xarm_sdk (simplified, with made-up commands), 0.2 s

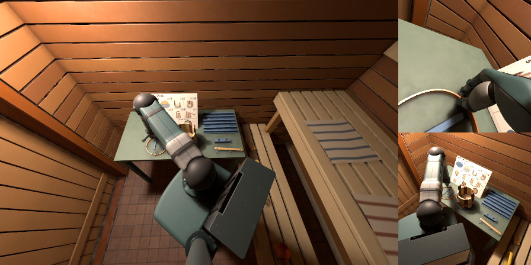R 622 -137 816, -7 2 -100, 96 -27 -7, 0, tips 16 41 124, 23 52 124, 9 52 125. Base. Head -55 56. Camera -19 115 1746, 32 -46 -83, -82 -57 0
arm.set_servo_cartesian([621.9, -136.8, 816.2, -175.9, -0.1, 74.6])
arm.set_gripper_position(0)
arm.move_thumb(15.9, 41.1, 123.8)
arm.move_index(22.7, 52.2, 124.4)
arm.move_middle(8.9, 52.0, 124.9)
base.move(0.0, 0.0, 0.0)
head.move(-55.3, 56.2)

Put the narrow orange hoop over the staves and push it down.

arm.set_servo_cartesian([621.8, -136.8, 816.4, -175.9, 0.0, 74.5])
arm.move_thumb(18.1, 64.6, 112.6)
arm.move_index(20.5, 42.2, 120.1)
arm.move_middle(5.5, 40.6, 118.6)
base.move(-0.1, 0.0, 0.0)
